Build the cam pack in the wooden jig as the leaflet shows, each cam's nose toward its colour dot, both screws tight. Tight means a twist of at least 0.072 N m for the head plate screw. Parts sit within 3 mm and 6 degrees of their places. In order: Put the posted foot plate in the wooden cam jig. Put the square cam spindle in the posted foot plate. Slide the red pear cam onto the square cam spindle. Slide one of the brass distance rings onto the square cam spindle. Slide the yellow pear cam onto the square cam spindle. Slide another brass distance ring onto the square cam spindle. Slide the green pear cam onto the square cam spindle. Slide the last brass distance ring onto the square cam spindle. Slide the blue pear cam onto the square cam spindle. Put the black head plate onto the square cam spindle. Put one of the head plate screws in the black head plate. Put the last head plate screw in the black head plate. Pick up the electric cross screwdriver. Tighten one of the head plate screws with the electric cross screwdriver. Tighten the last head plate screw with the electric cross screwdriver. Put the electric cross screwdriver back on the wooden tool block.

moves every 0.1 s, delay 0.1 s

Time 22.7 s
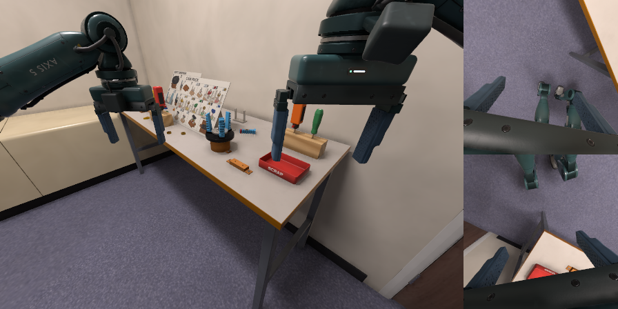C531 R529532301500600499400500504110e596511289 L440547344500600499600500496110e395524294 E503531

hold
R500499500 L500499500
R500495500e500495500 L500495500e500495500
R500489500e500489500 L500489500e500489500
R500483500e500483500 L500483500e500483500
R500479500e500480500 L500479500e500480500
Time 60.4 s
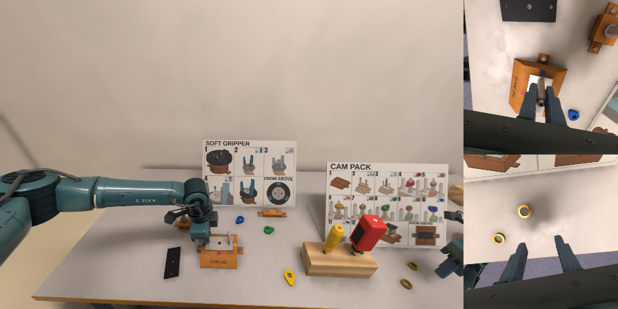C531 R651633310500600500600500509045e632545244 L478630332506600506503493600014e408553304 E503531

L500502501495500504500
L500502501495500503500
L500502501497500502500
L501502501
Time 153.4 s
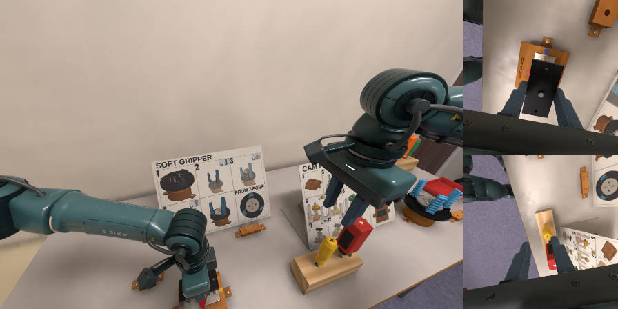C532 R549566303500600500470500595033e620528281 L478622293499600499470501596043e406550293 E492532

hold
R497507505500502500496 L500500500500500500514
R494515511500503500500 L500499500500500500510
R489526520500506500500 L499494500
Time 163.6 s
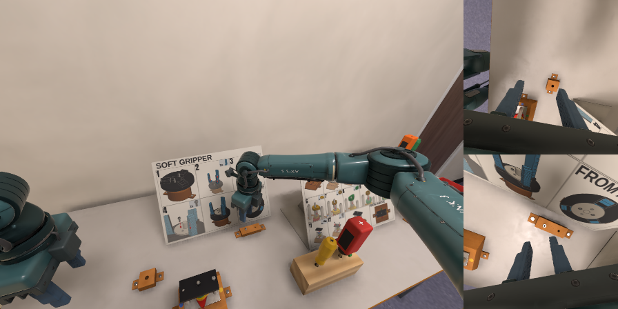C532 R510625345500600500563500578029e577552314 L422594285499600499471501596053e365539238 E492532

R501511502
R500504500
hold
hold
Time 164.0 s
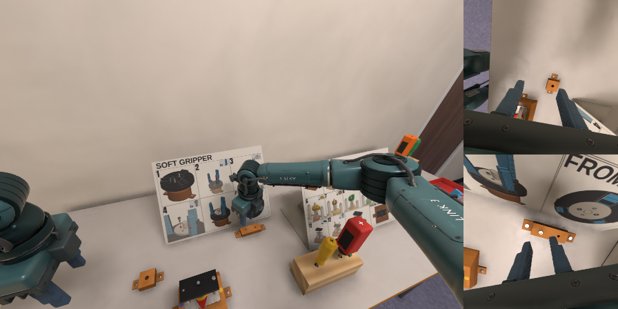C532 R511630346500600500567500574029e576553314 L422594285499600499471501596053e365539238 E492532

R500506500
R500513500501500500500
R500522500
R500526500
R500524500
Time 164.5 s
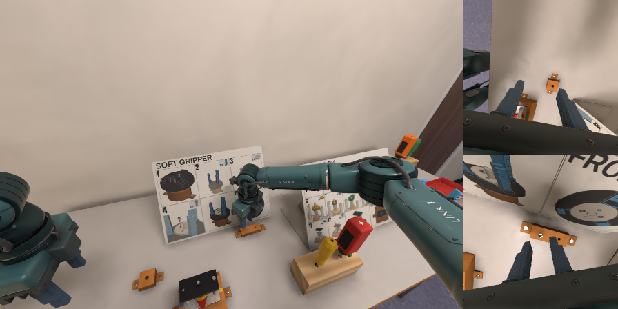C532 R511636346500600501567500574029e575557314 L422594285499600499471501596053e365539238 E492532

R500517500
R500511500
R500507499
R500503500
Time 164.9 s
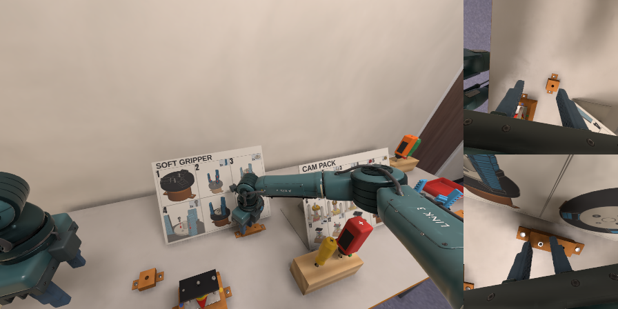C532 R511643346500600501567500574029e574560314 L422594285499600499471501596053e365539238 E492532

hold
R500500500500500500471
R500500500
hold
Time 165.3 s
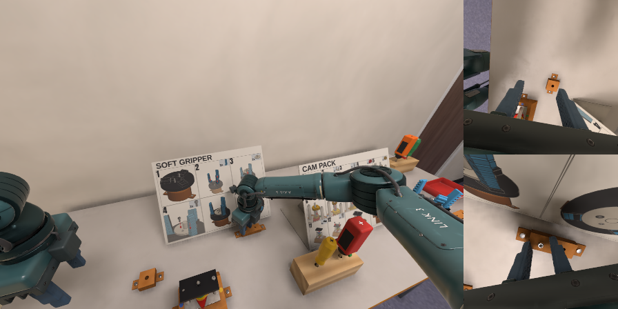C532 R511643346500600501567500574021e574560314 L422594285499600499471501596053e365539238 E492532

hold
hold
hold
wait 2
R500495500 L494500498
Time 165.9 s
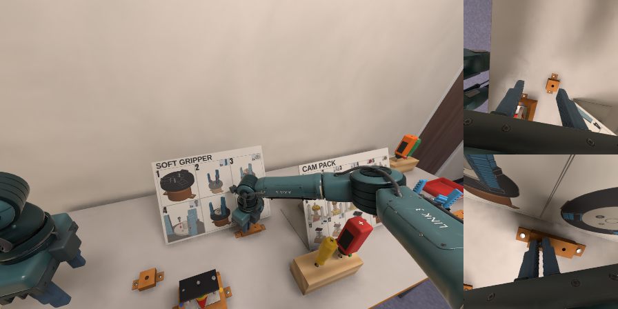C532 R511643346500600501567500574008e574560314 L422594285499600499471501596053e365539238 E492532

R500489500 L488500496
R498476498500497500500 L480500493
R496465496500495500500 L476500491
R495452494500492500500 L478500492
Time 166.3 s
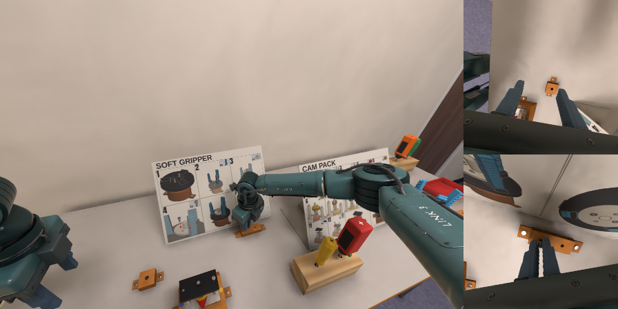C532 R510636345500600501565499576008e575555314 L416594283499600499471501596053e364540229 E492532

R493447491500489500500 L484500494
R490448487500488500500 L491500497
R487455482499488500500
R480468473499487500500
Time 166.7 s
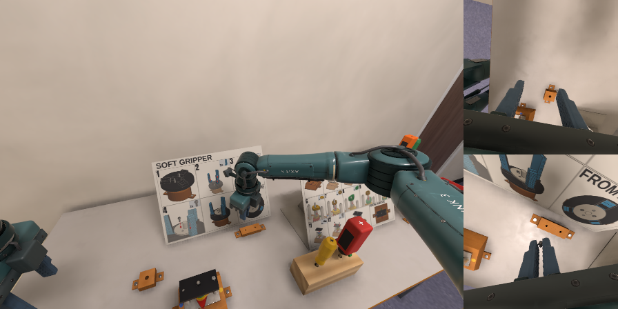C532 R507615341499600502553499585008e577545315 L411594281499600499471501596053e364541223 E492532

R473482465500487500500e484488505
R467492458500487499500
R464497454500487500500
R463500452499488500500
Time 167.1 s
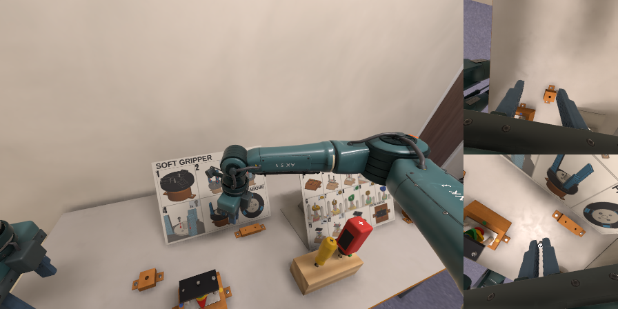C532 R496608326500600501537499593008e569542317 L411594281499600499471501596053e364541224 E492532

R463501452499488500500
R464501452500488500500
R464502453500487501500
R467506457500488501500
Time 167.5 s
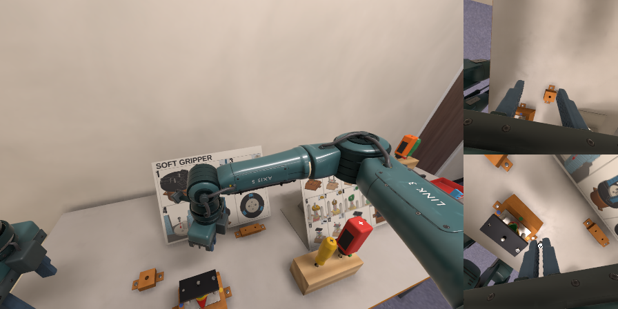C532 R481609306500600501520499598008e553543318 L411594281499600499471501596053e364541224 E492532

R471510462499489500500
R479511473500492500500
R487510483500495500500
R495506492
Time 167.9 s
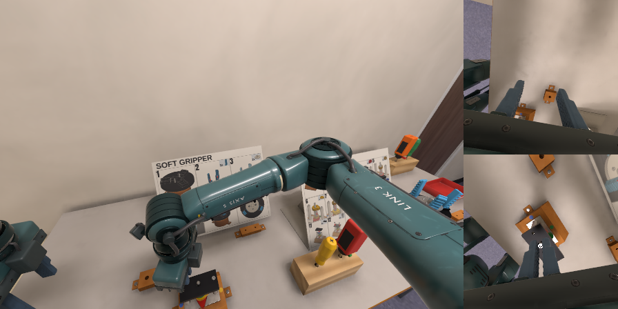C532 R470612292500600501506499600008e541546317 L411594281499600499471501596053e364541224 E492532

hold
R500500500
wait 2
R500503501
R500505501501499501500
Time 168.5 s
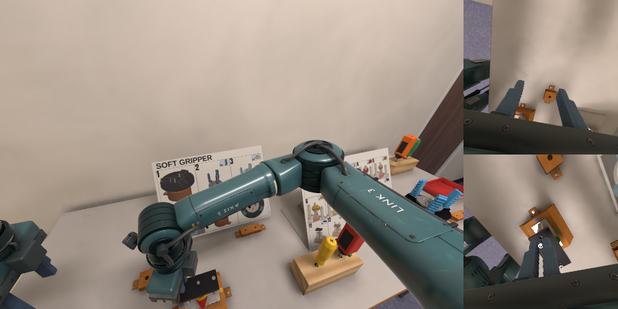C532 R470614290500600501505499600008e540547317 L411594281499600499471501596053e364541224 E492532

R500506500
R500506499
R500506500
R500506500501501500500
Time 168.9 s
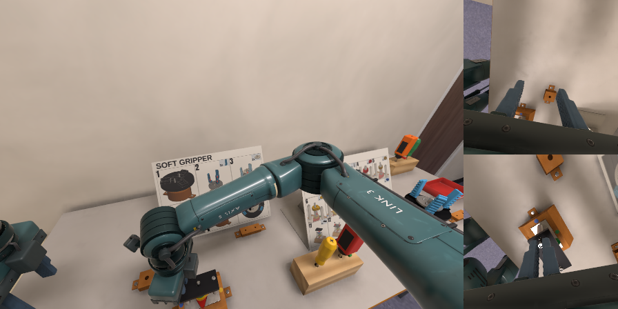C532 R469616290499600502504498600008e540548316 L411594281499600499471501596053e364541224 E492532

R501506500
R501506499
R500505500
R499504501
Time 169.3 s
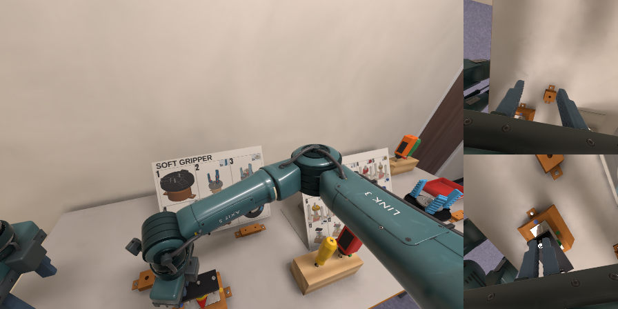C532 R470619290499600503505497600008e540549316 L411594281499600499471501596053e364541224 E492532

R500503500
hold
hold
hold
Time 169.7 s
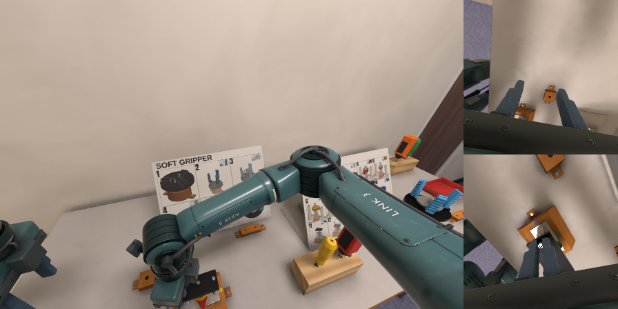C532 R470619290499600503505497600008e540550316 L411594281499600499471501596053e364541224 E492532

R500500500500500500514
R500500500500500500510
hold
hold
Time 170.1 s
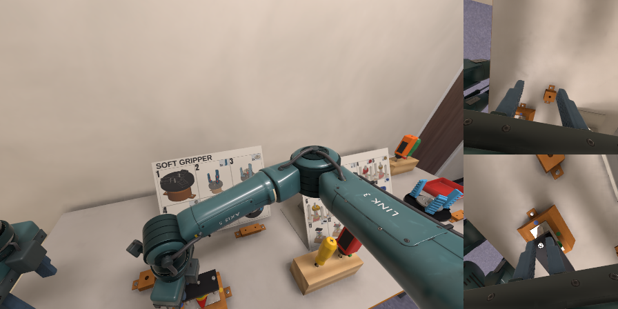C532 R470619290499600503505497600018e540550316 L411594281499600499471501596053e364541224 E492532

R501498501
R502492502
R507483505500503500500
R517473510500507500500
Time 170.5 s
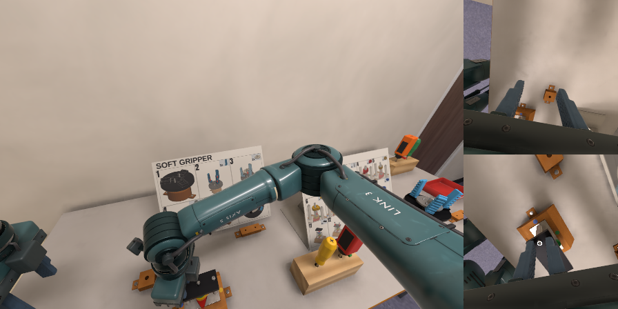C532 R471616291499600503506497600018e541548317 L411594281499600499471501596053e364541224 E492532

R528467516500510500540
R538464522500514500540
R543464525499516500540e552477500
R545465526499517500534e553476495
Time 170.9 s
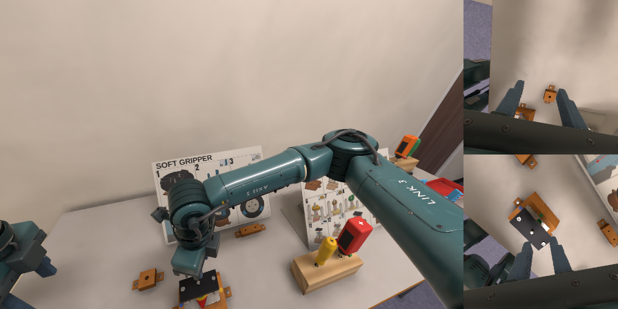C532 R485602300499600503524498597037e559539318 L411594281499600499471501596053e364541223 E492532

R546464527499517500500e554480491
R546465526499517499500e550485488
R546464527500517499500e547483484
R545466527500517499500
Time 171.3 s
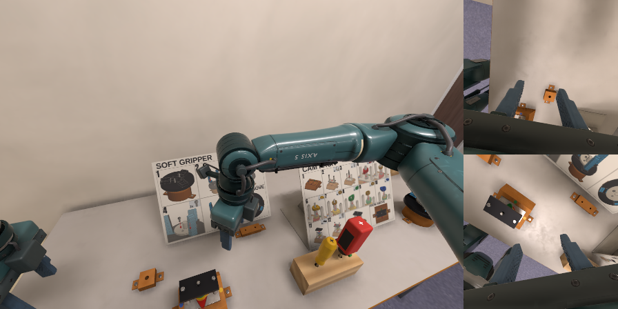C532 R504587311499600502547498588062e580531313 L411594281499600499471501596053e364541223 E492532

R546468524499517500500
R549474520499517500500
R554484514499517499500
R558496506500517499500
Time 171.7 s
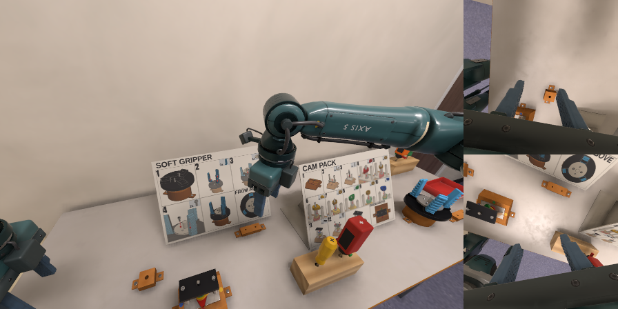C532 R524576320500600501567499574062e598529303 L411594281499600499471501596053e364541224 E492532

R560505499500517500500
R562510496500517500500e546512456
R562511496499517499500e542511453
R562511496499516499500
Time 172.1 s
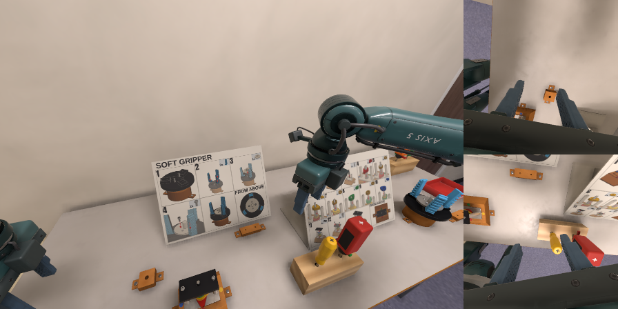C532 R550579319500600501583500555062e617534285 L411594281499600499471501596053e364541224 E492532

R561511495499516500500
R559510495500516500500
R551508495500514499500 L500500500
R537506497499510499500
